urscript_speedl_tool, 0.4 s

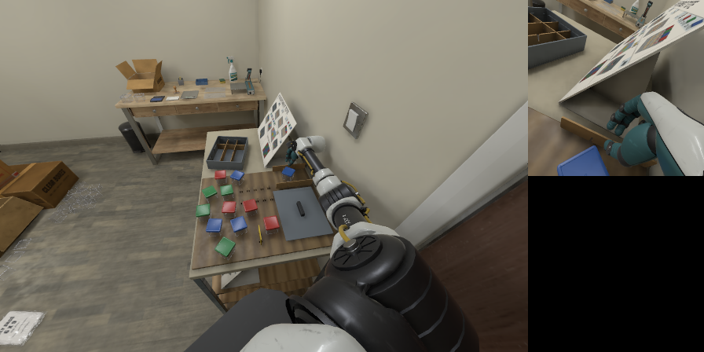R 138 595 725, -24 97 3, -15 -7 99, 14, tips 15 32 124, 24 62 126, 6 61 125, -10 40 66, -22 39 60. Base. Head -40 43. Camera 661, 0 69 72, 100 -1 0

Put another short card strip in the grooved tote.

speedl(in_tool([-0.012, -0.004, 0.058, 0.00, 0.00, 0.00]), a=5)
rq_move(219)
set_thumb([0.000, 0.000, 0.000])
set_index([0.000, 0.000, 0.000])
set_middle([0.000, 0.000, 0.000])
set_ring([0.000, 0.000, 0.000])
set_little([0.000, 0.000, 0.000])
set_base([0.000, 0.000, 0.000])
set_head([0.00, 0.00])
